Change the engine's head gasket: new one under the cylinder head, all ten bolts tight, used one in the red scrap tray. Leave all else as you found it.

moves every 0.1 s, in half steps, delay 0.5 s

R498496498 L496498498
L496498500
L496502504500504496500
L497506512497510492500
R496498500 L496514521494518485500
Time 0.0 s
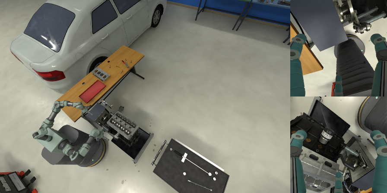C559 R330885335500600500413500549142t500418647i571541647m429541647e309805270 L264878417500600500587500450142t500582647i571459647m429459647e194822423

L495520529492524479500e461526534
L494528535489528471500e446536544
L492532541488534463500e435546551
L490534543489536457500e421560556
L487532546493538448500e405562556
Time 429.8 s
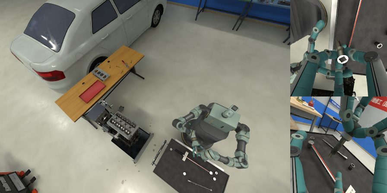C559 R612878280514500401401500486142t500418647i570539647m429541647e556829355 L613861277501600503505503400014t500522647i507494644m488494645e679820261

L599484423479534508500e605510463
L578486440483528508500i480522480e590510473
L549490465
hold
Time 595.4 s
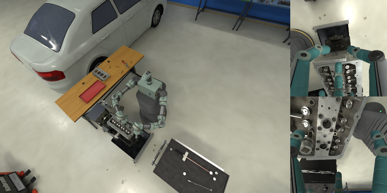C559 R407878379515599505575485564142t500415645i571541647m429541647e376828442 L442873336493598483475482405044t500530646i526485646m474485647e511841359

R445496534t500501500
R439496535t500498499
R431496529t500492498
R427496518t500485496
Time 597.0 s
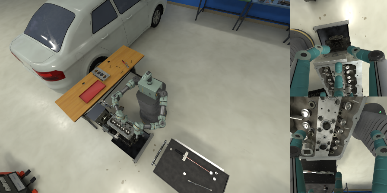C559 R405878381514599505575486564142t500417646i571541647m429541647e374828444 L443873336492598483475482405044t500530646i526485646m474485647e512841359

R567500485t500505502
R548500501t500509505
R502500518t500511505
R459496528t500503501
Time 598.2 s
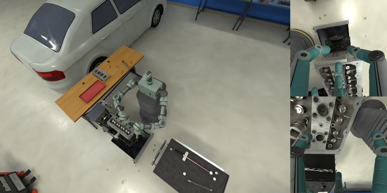C559 R414878379515599505574486566140t500431650i571541647m429541647e377828441 L444873336492598483476482405044t500530646i526485646m474485647e512841359

R567498487t500506503
R544500501t500511505
R500500518t500513505
R457496529t500504501
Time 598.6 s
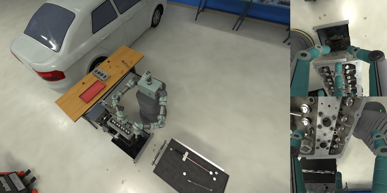C559 R410878378514599505575486564142t500415645i571541647m429541647e379828440 L442873336493598483475482405044t500530646i526485646m474485647e512841359

R441496536t500499500
R435496533t500495498
R426496524t500488496
R444498506t500483494
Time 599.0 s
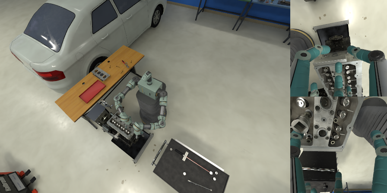C559 R419878375514599505575486564142t500418647i571541647m429541647e383828437 L443873336492598483475482405044t500530646i526485646m474485647e512841359

R490500485t500481493
R542500476t500496499
R561496471t500502501
R564496477t500504502
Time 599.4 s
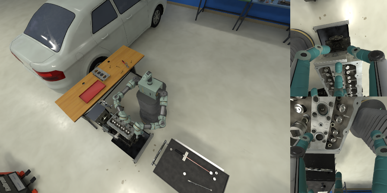C559 R414877379515599505574486566139t500431651i571541647m429541647e377828441 L444873336492598483476482405044t500530646i526485646m474485647e512841359

R565498487t500507503
R547500503t500512505
R500498518t500513505
R459496528t500503501
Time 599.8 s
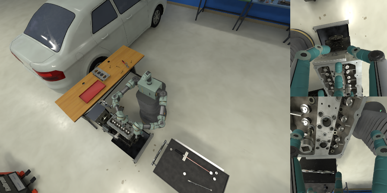C559 R408878378515599505575485564142t500413645i571541647m429541647e377828441 L442873336493598483475482405044t500530646i526485646m474485647e511841359

R439496535t500499500
R435498533t500496499
R426496522t500490496
R446498504t500483494
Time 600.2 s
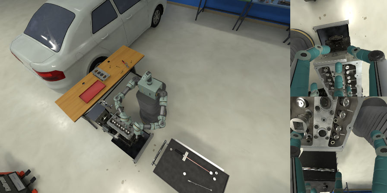C559 R419878375514599505575486564142t500416646i571541647m429541647e383827437 L443873336492598483475482405044t500530646i526485646m474485647e512841359

R497498486
R544500477t500498499
R562496473t500502501
R562496477t500503501
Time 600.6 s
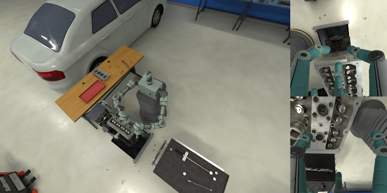C559 R412877380514599505574486566139t500431651i571541647m429541647e376828443 L444873336492598483476482405044t500530646i526485646m474485647e512841359

R565496485t500505502
R544500501t500510504
R500498518t500511505
R459496528t500503501
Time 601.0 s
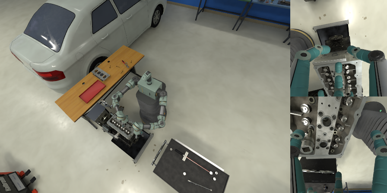C559 R410878378514599505575486564142t500415645i571541647m429541647e379828440 L442873336493598483475482405044t500530646i526485646m474485647e512841359

R441496534t500499500
R437498533
R428496524t500490497
R433496511t500484494
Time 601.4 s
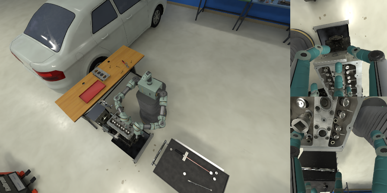C559 R419878375514599505575486564142t500418647i571541647m429541647e383827437 L443873336492598483475482405044t500530646i526485646m474485647e512841359

R458498502t500484494
Rt500497499
Rt500502501
hold
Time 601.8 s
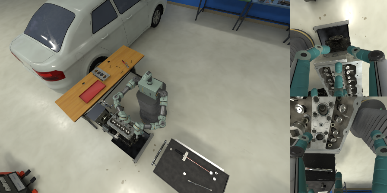C559 R414877379515599505574485566140t500431651i571541647m429541647e377828441 L444873336492598483476482405044t500530646i526485646m474485647e512841359

Rt500503501
hold
R502498500
R523500492
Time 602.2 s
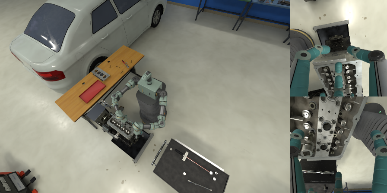C559 R404877381515599505575486564142t500414645i571541647m429541647e374828444 L442873336493598483475482405044t500530646i526485646m474485647e512841359

R545500483
R560500474
R559498472
R564498479
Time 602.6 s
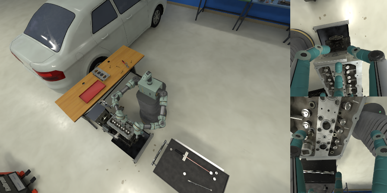C559 R405877381514599505575486564142t500418647i571541647m429541647e374828444 L443873336492598483475482405044t500530646i526485646m474485647e512841359

R563500491t500508503
R529500509t500512505
R482498524t500511504
R447494534t500502501
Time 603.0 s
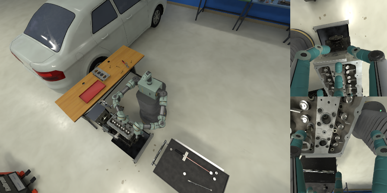C559 R410878378513599505576486564142t500417646i571541647m429541647e378828441 L443873336493598483475482405044t500530646i526485646m474485647e512841359

R439496536t500498500
R429496530t500492498
R427498516t500485495
R457498492t500480493
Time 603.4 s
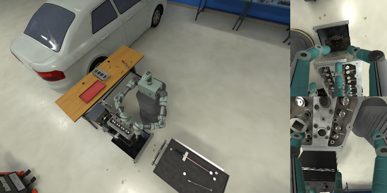C559 R419878375514599505575486564142t500418646i571541647m429541647e383827437 L443873336493598483475482405044t500530646i526485646m474485647e512841359

R506498477t500491496
R539496472t500501500
R551494473
R552494474
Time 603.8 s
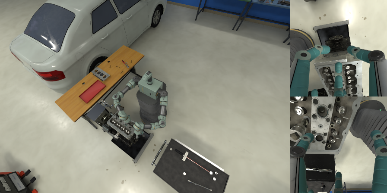C559 R413877380514599505574486566138t500432652i571541647m429541647e376828442 L444873336492598483476482405044t500530646i526485646m474485647e512841359

R554496476t500504502
R556502498t500507503
R550506521t500507503
R518504534t500501501
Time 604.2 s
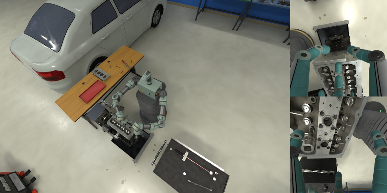C559 R408877378515599505575485564142t500415645i571541647m429541647e378828441 L442873336493598484475482405044t500530646i526485646m474485647e512841359

R481500534t500499500
R455496531
R451498531t500499499
R449498533
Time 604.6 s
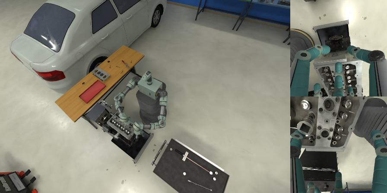C559 R419877373514599505575486564142t500418647i571541647m429541647e384827436 L443873336492598483475482405044t500530646i526485646m474485647e512841359

R443498532
R439494510t500492497
R448490485t500496499
R481490472t500499500
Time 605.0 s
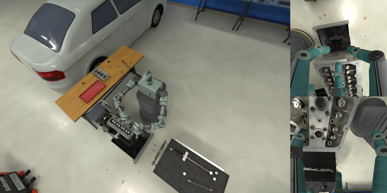C559 R418878378514599505575486564142t500419648i571541647m429541647e380828439 L443873336492598483475482405044t500530646i526485646m474485647e512841359

R521492472t500501500
R548496475
R552498474t500501500
R549498473 L500496504
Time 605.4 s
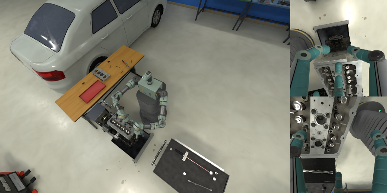C559 R409878383514599505575486564142t500418647i571541647m429541647e374828445 L443873336493598483475482405044t500530646i526485646m474485647e512841359

R554498476
R560502496t500507503
R552504521t500507503
R520504536t500502501
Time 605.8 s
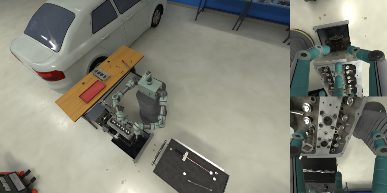C559 R409877378514599505575486564142t500417646i571541647m429541647e378827441 L443873336493598483475482405044t500530646i526485646m474485647e512841359

R482500536t500499500
R455498533
R449496531
R447498532t500498499
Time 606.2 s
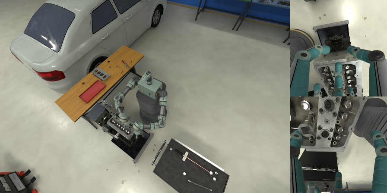C559 R417877373514599505575486564142t500417646i571541647m429541647e384827436 L443873336493598483475482405044t500530646i526485646m474485647e512841359

R443496528t500494497
R439494508t500491496
R448490487
R481490474t500499500
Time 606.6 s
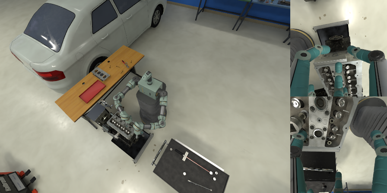C559 R418878378514599505575486564142t500420648i571541647m429541647e380827439 L443873336492598483475482405044t500530646i526485646m474485647e512841359

R521494472t500501501
R547496473t500502501
R552498474
R549496473
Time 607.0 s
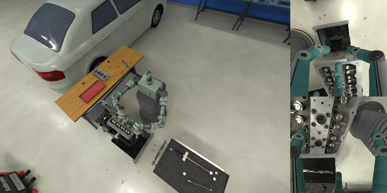C559 R409878383514599505575486564142t500418646i571541647m429541647e374828445 L443873336492598483475482405044t500530646i526485646m474485647e512841359

R552498476
R558502496t500506502
R550506521t500505502
R520504534t500501501
